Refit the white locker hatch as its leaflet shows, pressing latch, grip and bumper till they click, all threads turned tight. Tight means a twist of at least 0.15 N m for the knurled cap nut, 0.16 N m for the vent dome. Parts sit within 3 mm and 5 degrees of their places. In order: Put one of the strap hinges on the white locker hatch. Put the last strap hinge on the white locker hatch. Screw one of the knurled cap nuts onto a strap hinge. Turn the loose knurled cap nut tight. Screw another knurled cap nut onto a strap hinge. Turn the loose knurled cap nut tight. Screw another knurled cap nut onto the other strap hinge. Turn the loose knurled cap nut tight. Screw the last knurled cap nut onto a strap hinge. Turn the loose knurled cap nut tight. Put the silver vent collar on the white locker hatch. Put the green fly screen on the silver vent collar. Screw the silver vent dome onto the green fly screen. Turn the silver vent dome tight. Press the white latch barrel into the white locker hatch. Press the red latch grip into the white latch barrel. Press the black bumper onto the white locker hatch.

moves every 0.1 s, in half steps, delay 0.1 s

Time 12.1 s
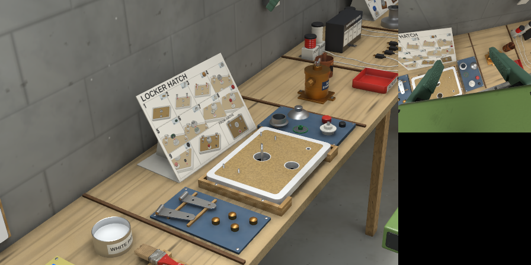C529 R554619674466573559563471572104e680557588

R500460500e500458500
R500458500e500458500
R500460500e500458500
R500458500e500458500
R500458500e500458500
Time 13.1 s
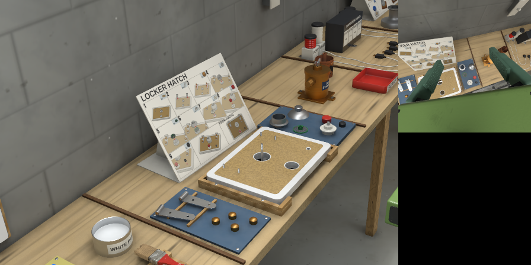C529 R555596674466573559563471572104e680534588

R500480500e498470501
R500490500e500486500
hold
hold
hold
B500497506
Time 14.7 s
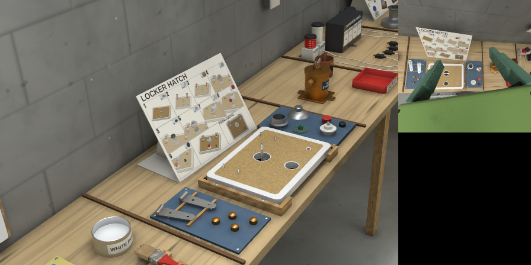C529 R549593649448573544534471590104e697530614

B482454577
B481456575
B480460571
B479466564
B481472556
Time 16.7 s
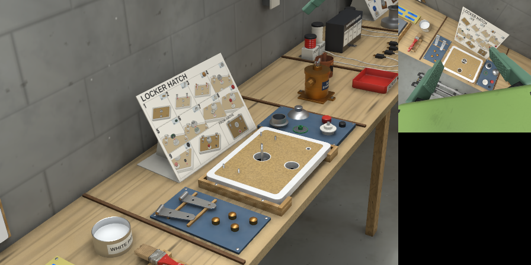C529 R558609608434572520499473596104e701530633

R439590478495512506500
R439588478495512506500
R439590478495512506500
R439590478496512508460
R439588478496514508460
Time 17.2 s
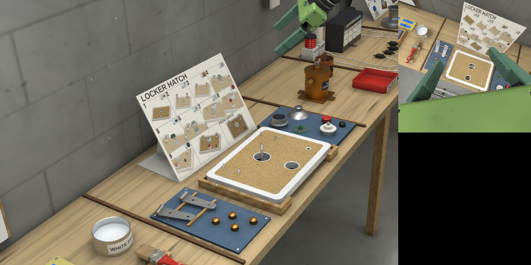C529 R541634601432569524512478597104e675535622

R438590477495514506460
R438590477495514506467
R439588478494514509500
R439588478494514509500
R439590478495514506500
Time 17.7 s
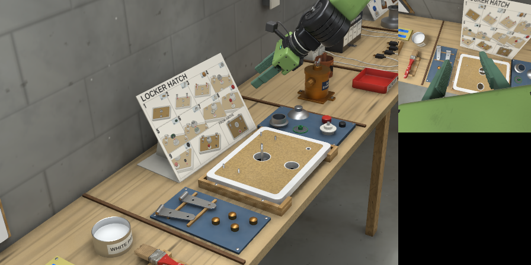C529 R524658595431566530526484595062e648545610

R439590478495514506500
R439590478496514508500
R439588478496512508500
R439590478496512508500
R439590478495512506500
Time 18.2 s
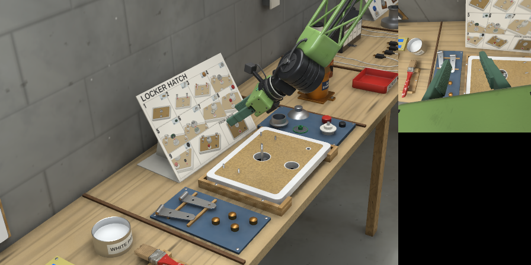C529 R508682588432564535539491592062e622561597

R441590477495512506500
R441588477495512506500
R441588477497510507500
R445582479497508507500
R452576482496506505500
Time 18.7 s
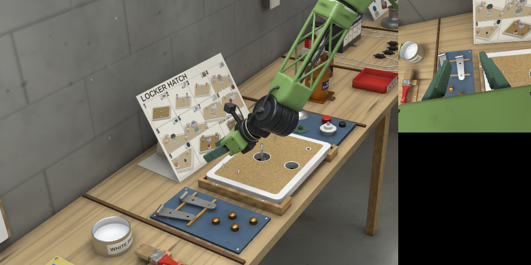C529 R492707582432562540549497587062e601581586

R461562485497506502500
R469554490498504501500
R481542494499502503500
R491532497
R499518498
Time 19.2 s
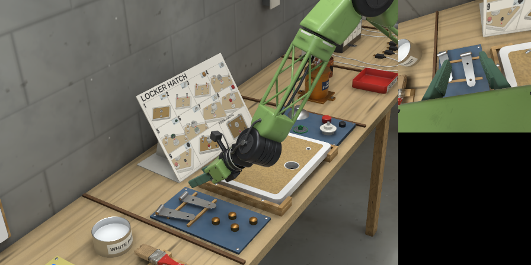C529 R483721579433561542553500585062e591593582

hold
hold
R500500500
hold
hold
R490520507500500500487
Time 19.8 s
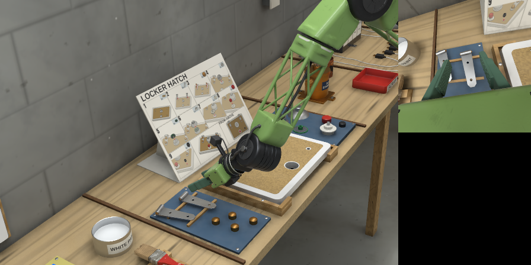C529 R483723579432561542552500585062e591593582

R481540511
R477554513499498498500
R482552510
R488546508
R495542503
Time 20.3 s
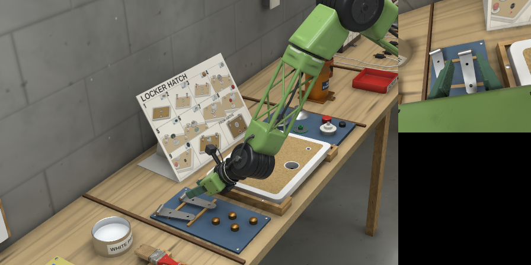C529 R479734581433561541552500586049e583602582

R498526501
R500518500
R500512500
hold
hold
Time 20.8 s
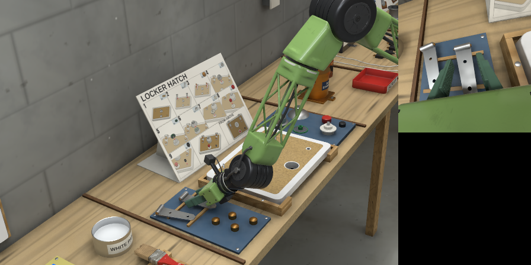C529 R479740581432561541552500586049e581605581

R500498500500500500460
R500500500500500500460
R500500500500500500460
R500500500500500500462
hold
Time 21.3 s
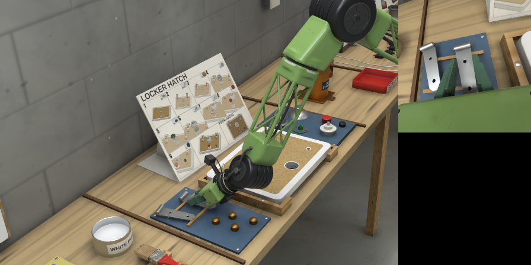C529 R479740581432561541552500586032e581605581

hold
hold
hold
R500478500
R502454503
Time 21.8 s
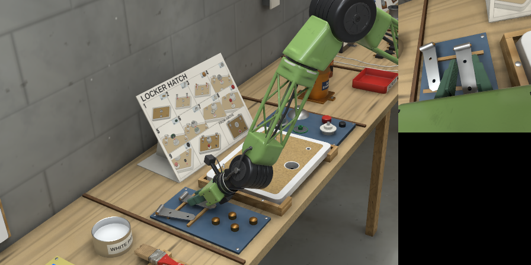C529 R479739581432561541552500586031e582604581

R516436520
R530436540
R548448564500502500500
R560466578
R566480586500502500500
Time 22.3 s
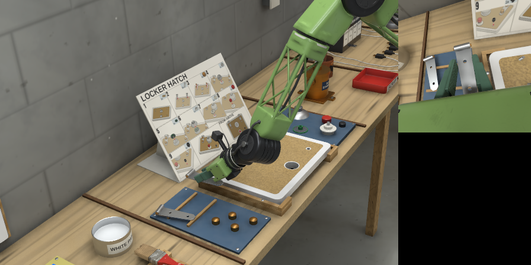C529 R488725594432561541552500585031e590589591

R568484589500504500500
R568486589
R565488589502504499500
R566488590500504500500
R567486588500504500500
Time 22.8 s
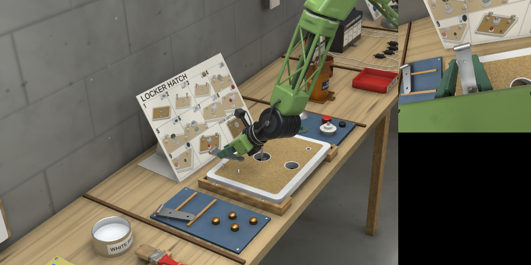C529 R505721619433561543554501584031e597578605

R568486589500504500500
R567486588502504499500
R565486589502504499500
R565486589500504500500
R567488588
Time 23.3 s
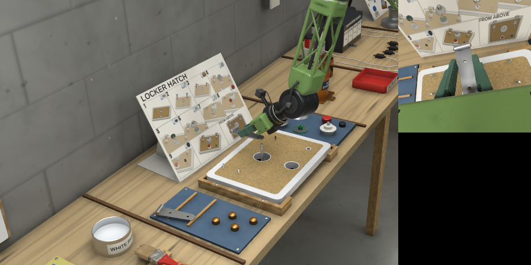C529 R523717643435561545557500582031e603570621

R565490584500502500500
R555504574
R542524558502502499500
R525542534
R511548512
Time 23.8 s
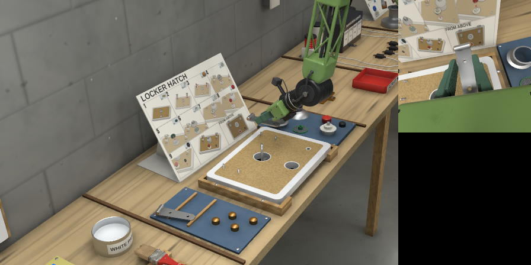C529 R535721661435561546558500582031e603569633

R502542503
R500530500
R500514500
hold
hold
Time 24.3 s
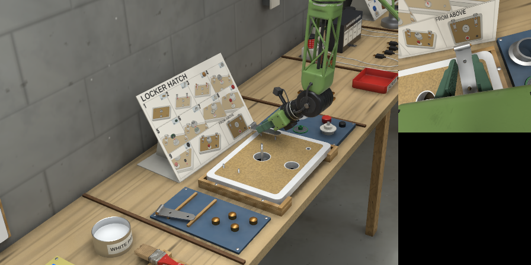C529 R536728661436561546558500582031e596575633

hold
hold
R502502499
R502508499
R502510499
R502510499
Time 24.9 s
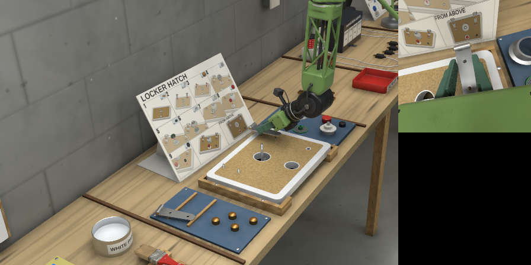C529 R536729661436561546558500582031e595576633

R500510500
R500512500
R500510500
R500510500
R500510500
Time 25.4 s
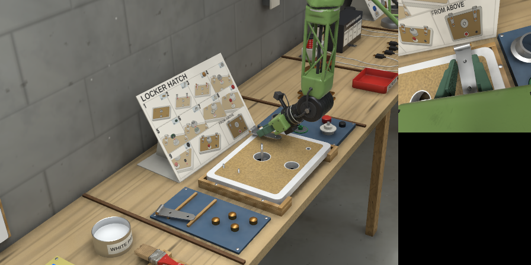C529 R536732661436561546558500581031e592579632

R500512500
R500508500
R500504500
R500500500
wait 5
R500500500500500500510
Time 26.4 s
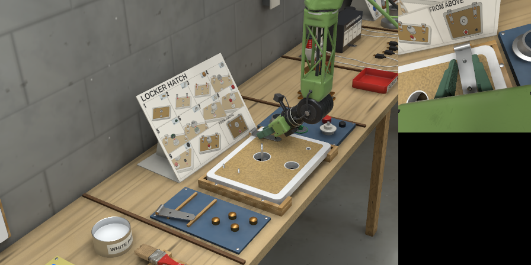C529 R536733661435561546558500582031e591580632

R500500500500500500506
hold
R497500499
R499500498500500500507
R500498500
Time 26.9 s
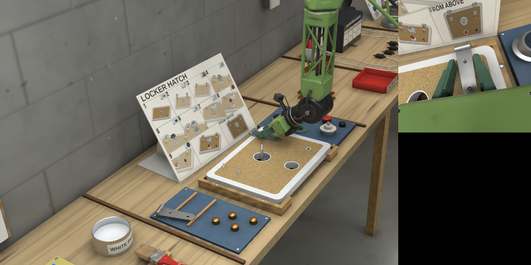C529 R536733661435561546558500581039e591580632

R500496500
hold
hold
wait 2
R497472495
R490446485
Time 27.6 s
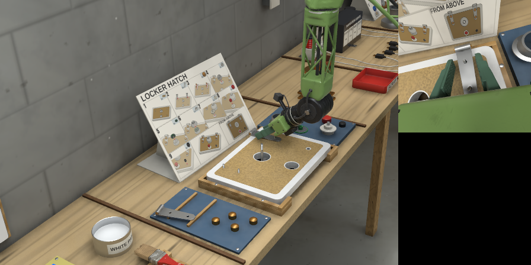C529 R536732661436561546558500581044e593578632

R471442457501498502500
R446464431500496500500
R433482415500494500500
R435492411501494502500
R431500409501494502500
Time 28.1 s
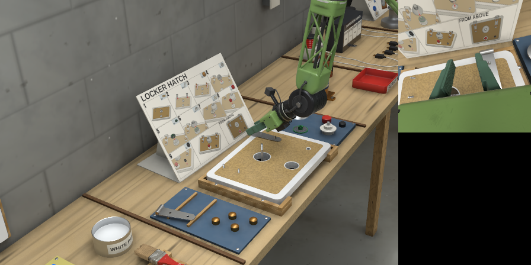C529 R524721645434561544555500583044e599573620

R430500407499492503518
R430498407498492501500
R430500407500492500500
R430500407501492502500
R433498408499492503500
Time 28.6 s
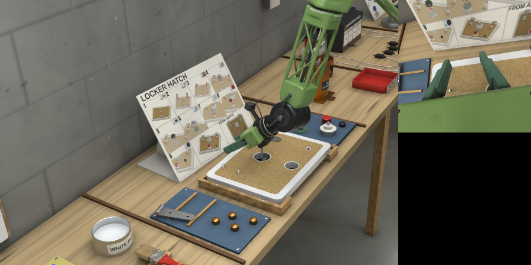C529 R506722619431560540550500587062e596579605

R433498408499490503500
R431498409501490502500
R431500409500492500500
R431500409500492500500
R431498409499492503500
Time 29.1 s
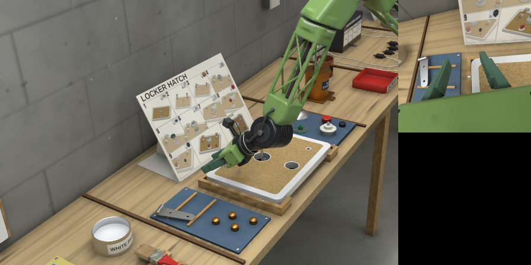C529 R488722594428559535544500590062e592587592

R434498410499492503500
R438500416501494502500
R444500424501494502500
R452502436
R461506449498496501500
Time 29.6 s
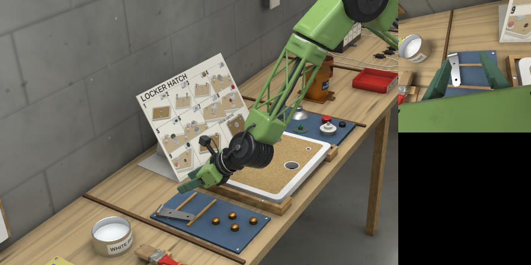C529 R472721571425558531538500592062e588597581

R475516466
R487520485
R497516495
hold
hold
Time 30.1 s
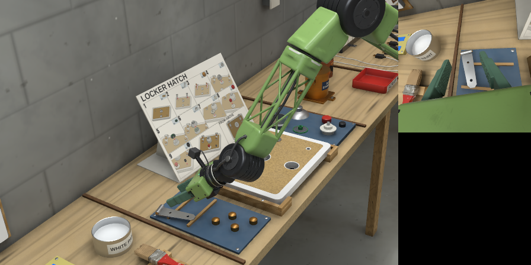C529 R468725565425558530537501593062e585602578

hold
hold
R489516505500500500486
R478534510502500499500
R475548510
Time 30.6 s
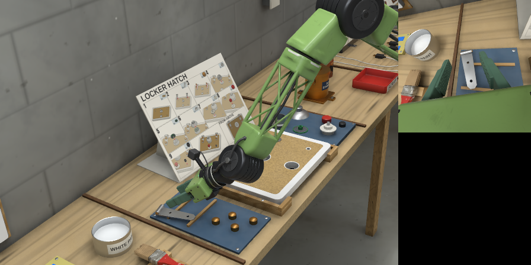C529 R465728566425559530537500593051e583605579

R483546507
R491540504500500500500
R495536503
R497526499
R499516498
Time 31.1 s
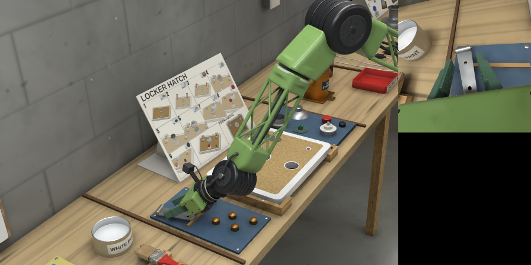C529 R462739567425559530537500593048e577612578

R502508499
hold
R500504500
R500504500499500498460
R500504500499500498460
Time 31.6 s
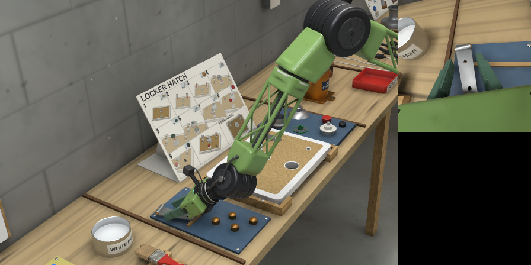C529 R462739567425559530537499593048e577613577

R500504500500500500460
R499502498500500500461
hold
R500500500
hold
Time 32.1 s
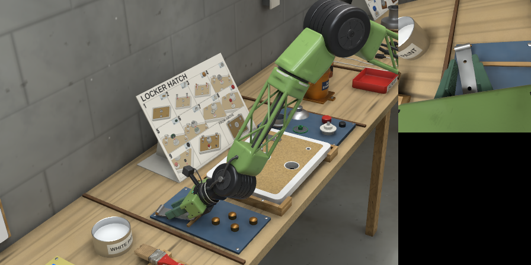C529 R462740567425559530537499593031e577613577

hold
R505480504
R511462512500502500500
R530454533498504501500
R550462556500508500500
R564470573500510500500
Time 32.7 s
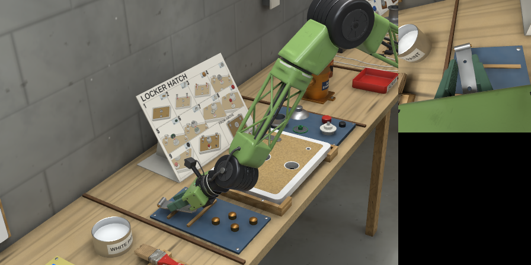C529 R467733572425559531539500592031e582604582

R571478580500512500500
R574484585500514500500
R576484584502516499500
R573484583502516499500
R569486581500514500500
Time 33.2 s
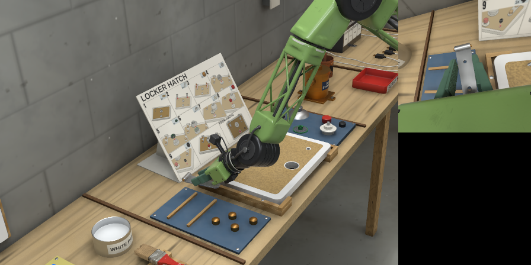C529 R486727594430559540549500587031e589591591

R565486574500512500500
R558488564502510499500
R548496552502508499500
R537502540500506500500
R522510526
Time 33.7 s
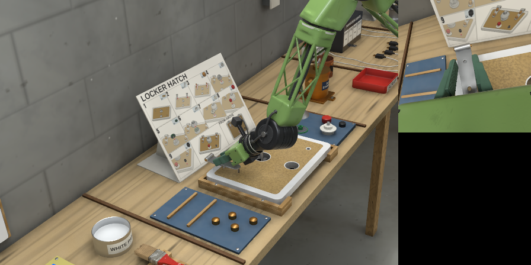C529 R501725611433559546557500582031e593584599

R511516512
R502514503
hold
hold
R500500500
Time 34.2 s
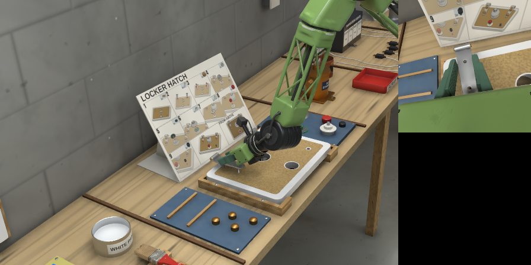C529 R503727614434559547557500582031e591585599

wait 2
R500500500
R500504500
R498510501500502500500
R498512501
R500512500
R502510499
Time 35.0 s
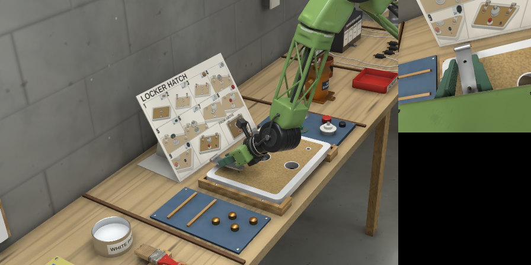C529 R502729614434559547558500581031e590587599

R500510500
R500512500
R501512502
R500510500
R500508500
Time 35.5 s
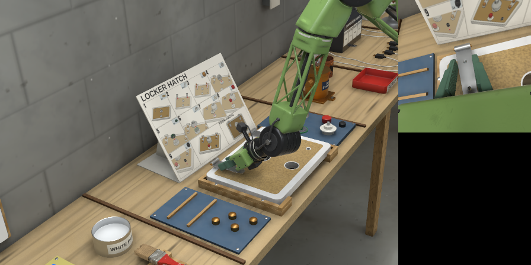C529 R503733614434559547558500581031e588589598

R500506500
hold
R500500500
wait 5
R500500500500500500510
R500500500500500500506
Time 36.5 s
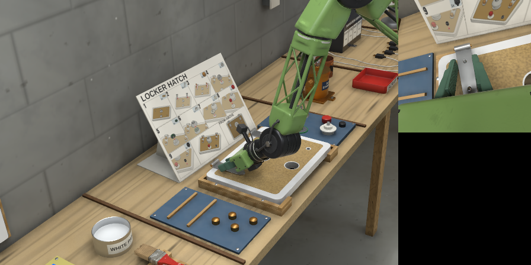C529 R503733614434559547558500581035e588590598

R500500500
hold
R500498500500500500507
R500496500
R500496500
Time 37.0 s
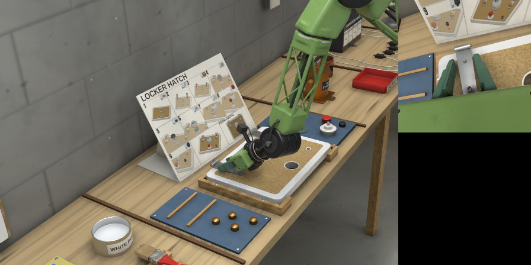C529 R503733614434559547558500581044e588589598

hold
hold
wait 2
R501472494499500498500
R505448482497502495500
R515452458488506489500
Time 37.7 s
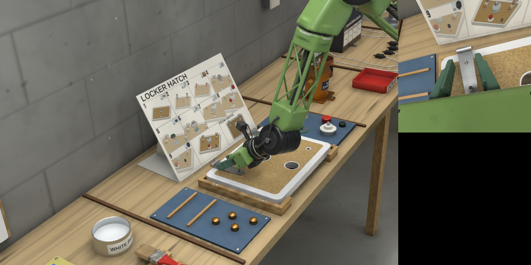C529 R503727613435560547559500581044e592585598

R520478433480510482500
R522492425475512478500
R521500428475514478500
R519508436475514478506
R519512439475512478500
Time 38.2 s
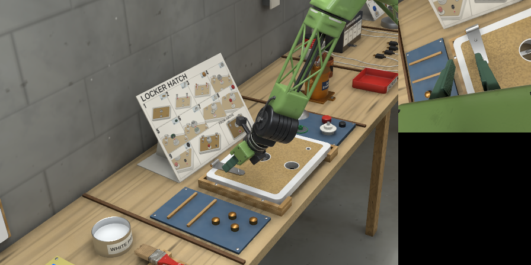C529 R509725595454579539568503573045e600579594

R519508443477512480500
R519508443477512480500
R518508442477512480500
R518506442477512480500
R521508438475512478500
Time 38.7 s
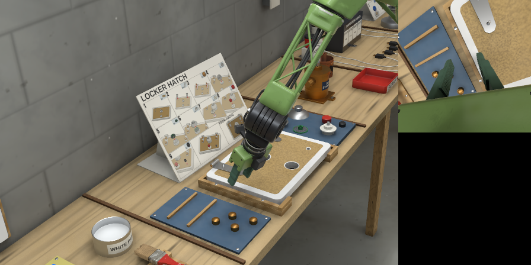C529 R515726579474593525576504564050e600579591

R522506432473512477500
R524506425472514476500
R525506420474514476500
R520510423477512480500
R518512437482510484500
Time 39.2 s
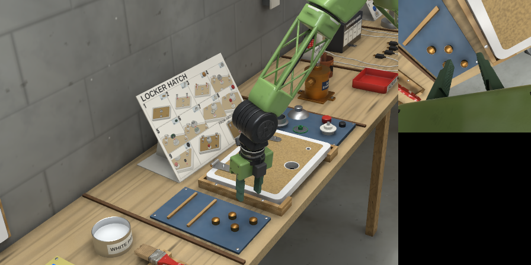C529 R521728559495600505584501554050e598583588

R512520465489506491500
R506522484
R502514496499500498500
hold
R500500500
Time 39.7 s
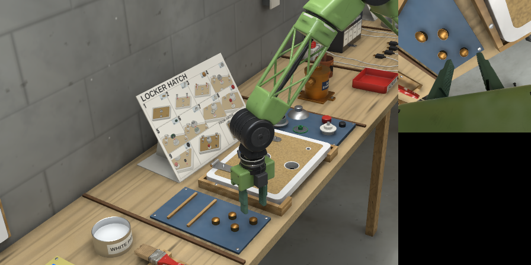C529 R523732554500600500585500552050e596585586

hold
hold
R500522500500502500486
R497544499
R497552499
R500544500
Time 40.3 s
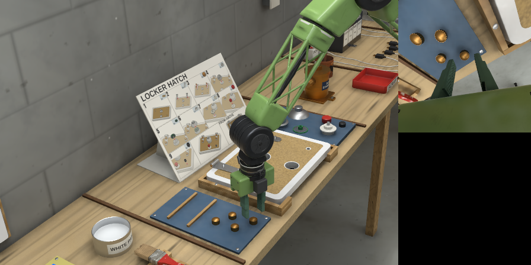C529 R522739554500600500586500552036e593590585

R500530500
R500522500
R500512500
hold
hold
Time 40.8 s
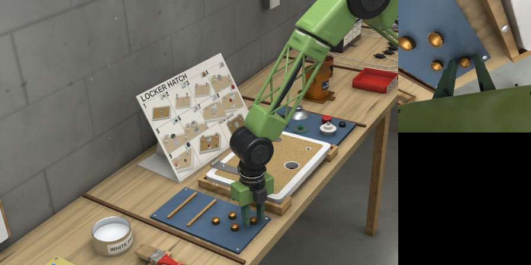C529 R522744554500600500586500552036e590593584

R500498500500500500481
hold
hold
hold
hold
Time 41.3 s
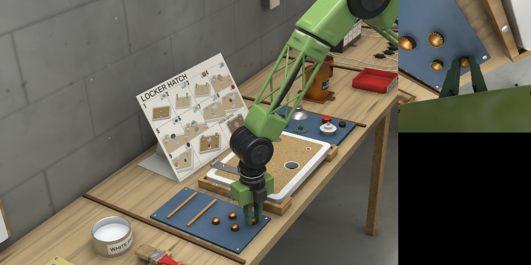C529 R522744554500600500586500552021e590592584

hold
R499478503500500500495
R498456508500498500500
R490444536500486500500
R482452566500474500500
R475464592500462500500
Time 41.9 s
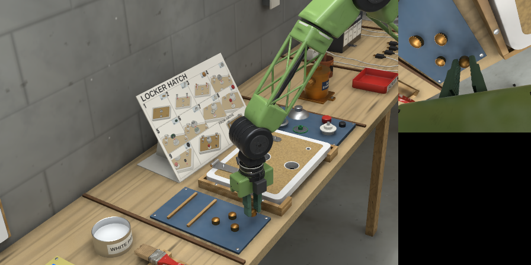C529 R521735559500600500582500558021e593586590

R473476603500452500500
R469484608500446500500
R469486608500444500500
R471486607500444500500
R470488605500448500500
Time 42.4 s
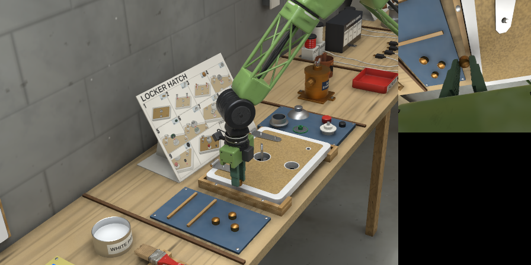C529 R512729587500600499547500588021e590584608

R474488597500454500500
R476492586501462502500
R481496571501472502500
R484504554502480499500
R491512533502488499500
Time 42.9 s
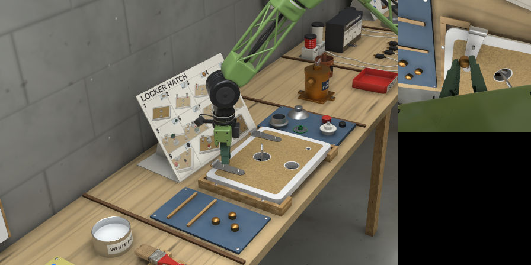C529 R505727610500600499513501599021e588584621

R496518515
R499512506
hold
hold
hold
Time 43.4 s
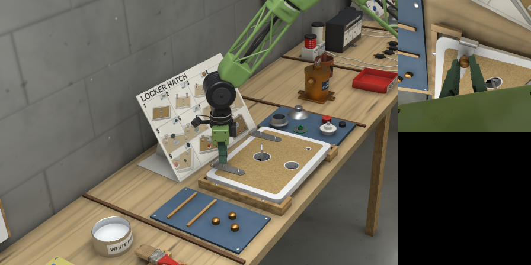C529 R504730613500600500510500600021e586586622

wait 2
R499502498
R499506498
R500510500
R500510500
R500508500498500501500
R500508500
